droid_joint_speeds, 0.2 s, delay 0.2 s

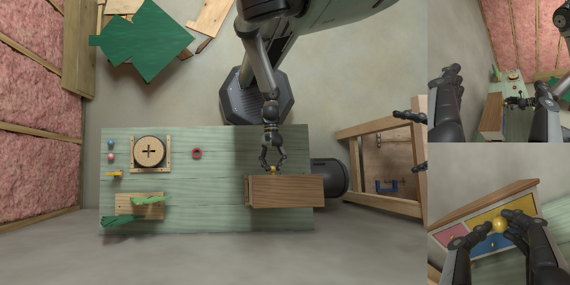R joints -25 -5 -11 93 23 23 109, 498 -213 150, 97 -23 1, -21 -92 -34, 27, tips 0 -20 144, 23 13 145, 0 24 147, -23 14 145. L joints 45 42 -24 105 -65 39 127, 497 55 558, -13 -99 -7, -94 14 -32, 126, tips 0 76 145, 23 -74 147, 0 -74 147, -23 -74 147. Torso joints 936. Base. Camera 441 -456 1190, -10 3 -99, 25 97 0

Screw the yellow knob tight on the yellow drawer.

[0.14, 0.32, -0.44, -0.08, 0.58, -0.14, -1.87, 0.68, 0.000, -0.024, 0.000, 0.000, 0.044, 0.005, 0.000, 0.014, 0.000, 0.000, 0.037, 0.005, 0.00, 0.00, 0.00, 0.00, 0.00, 0.00, 0.00, 0.00, 0.000, 0.000, 0.000, 0.000, 0.000, 0.000, 0.000, 0.000, 0.000, 0.000, 0.000, 0.000, 0.001, 0.000, 0.000, 0.00]
